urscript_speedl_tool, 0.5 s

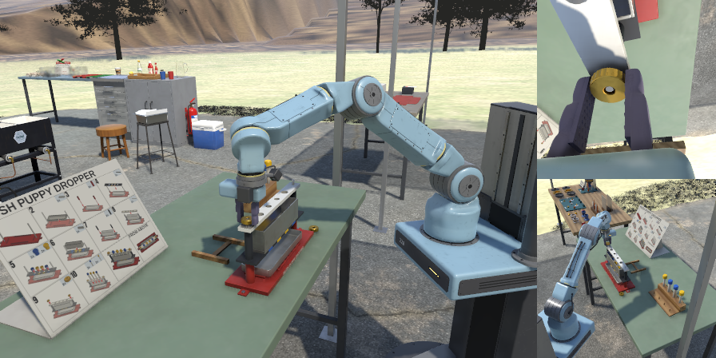R -46 410 884, 0 100 2, 91 1 -42, 27. Camera 596, -1 33 94, 100 2 0

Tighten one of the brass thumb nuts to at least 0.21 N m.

speedl(in_tool([-0.022, -0.013, 0.000, -0.03, 0.02, 2.06]), a=5)
rq_move(194)
